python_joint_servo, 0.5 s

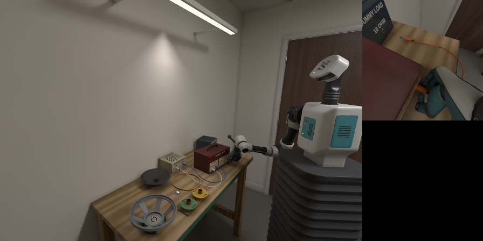R joints -9 25 114 1 -100 145, 351 -415 30, 54 6 -84, -56 -72 -41, 11, tips 17 28 107, 17 66 108, 7 43 74, -10 41 65, -22 38 59. Torso joints 439. Base. Camera 681 849 646, 5 -98 -22, -100 -5 0
arm.servo_j([-0.162, 0.435, 1.985, 0.018, -1.740, 2.529])
arm.gripper.move(0.011)
arm.move_thumb(0.017, 0.028, 0.107)
arm.move_index(0.017, 0.066, 0.108)
arm.move_middle(0.007, 0.043, 0.074)
arm.move_ring(-0.010, 0.041, 0.065)
arm.move_little(-0.022, 0.038, 0.059)
torso.move(0.439)
base.move(0.000, 0.000, 0.000)

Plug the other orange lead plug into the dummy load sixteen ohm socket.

arm.servo_j([-0.230, 0.409, 2.208, -0.016, -1.899, 2.541])
arm.move_index(0.017, 0.067, 0.107)
arm.move_middle(0.007, 0.043, 0.073)
arm.move_ring(-0.010, 0.040, 0.066)
arm.move_little(-0.021, 0.039, 0.059)
